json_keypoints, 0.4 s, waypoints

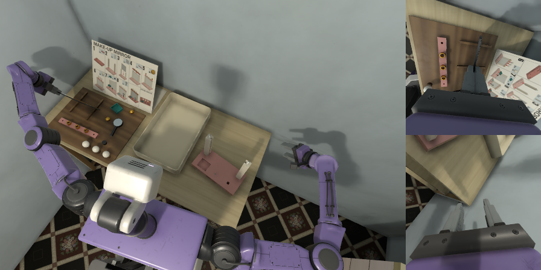R 550 -431 1001, 45 54 -71, 46 55 70, 46. L 502 734 992, 28 -4 -96, 95 -13 28, 4. Base. Camera 45 -143 1935, 44 10 -89, 30 -95 4
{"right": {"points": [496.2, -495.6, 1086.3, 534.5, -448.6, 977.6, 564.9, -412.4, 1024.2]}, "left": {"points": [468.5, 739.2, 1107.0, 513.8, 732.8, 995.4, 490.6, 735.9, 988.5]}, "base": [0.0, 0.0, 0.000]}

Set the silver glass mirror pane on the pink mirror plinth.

{"right": {"points": [495.5, -496.3, 1086.3, 533.9, -449.2, 977.6, 564.2, -413.0, 1024.3]}, "left": {"points": [476.4, 735.1, 1115.7, 512.9, 730.1, 1001.1, 493.6, 732.9, 996.6]}}
